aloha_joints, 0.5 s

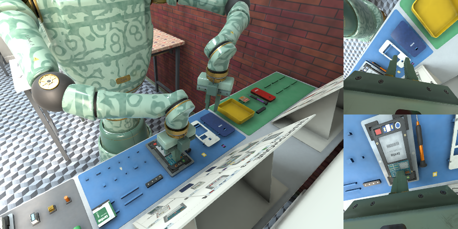R joints 67 4 -86 65 92 -96 93, 483 5 28, 0 0 -100, 2 100 0, 0. L joints 81 46 -94 108 103 -94 33, 434 204 113, 1 0 -100, 87 50 1, 20. Torso joints 369. Base. Camera 793 -236 542, -62 45 -64, 59 80 -1
[1.406, 0.799, -1.649, 1.888, 1.799, -1.646, 0.568, 0.18, 1.167, 0.064, -1.497, 1.138, 1.603, -1.682, 1.626, 0.00, 0.369, 0.000, 0.000, 0.000]

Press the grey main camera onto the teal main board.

[1.407, 0.799, -1.649, 1.888, 1.799, -1.646, 0.569, 0.18, 1.163, 0.073, -1.500, 1.156, 1.598, -1.682, 1.635, 0.00, 0.369, 0.000, 0.000, 0.000]
